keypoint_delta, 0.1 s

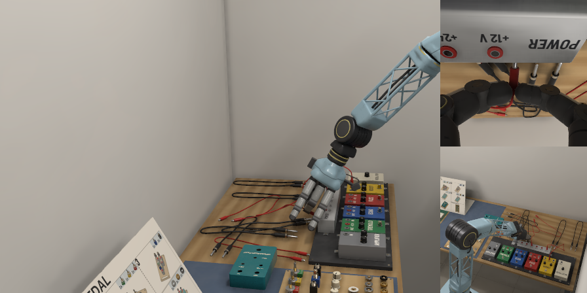R 231 659 1593, -48 87 8, -26 -6 -96, 2, tips 0 -14 159, 30 108 170, 0 12 161, -30 109 170. Base. Camera 722, -1 27 96, 100 5 0

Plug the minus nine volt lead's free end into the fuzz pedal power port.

R507498498500499496502499504t500505497i500500500m500492496r500500500 B500500500
